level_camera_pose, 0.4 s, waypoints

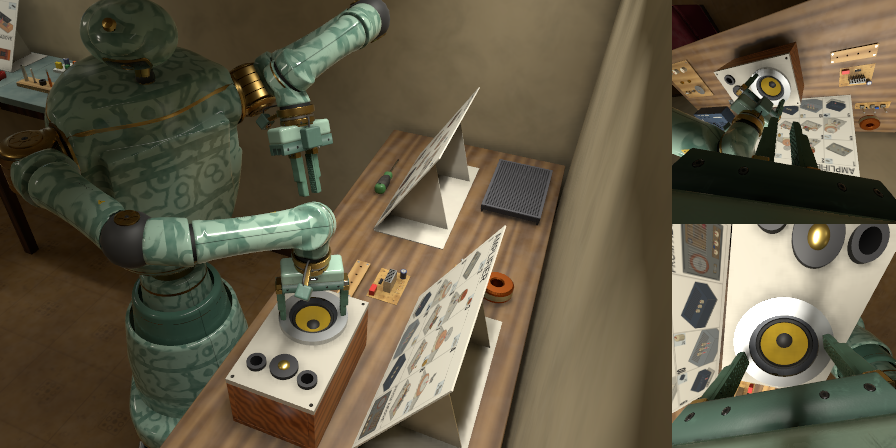R -40 809 757, 0 100 1, -99 0 -10, 104. L -47 612 884, 17 90 -40, 77 14 62, 18. Base. Camera 963, 0 62 78, 100 0 0
R490702439500600501401500490104 L488653471517590460577514562018 B500500500

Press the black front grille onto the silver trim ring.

R490705439500600501401500489103
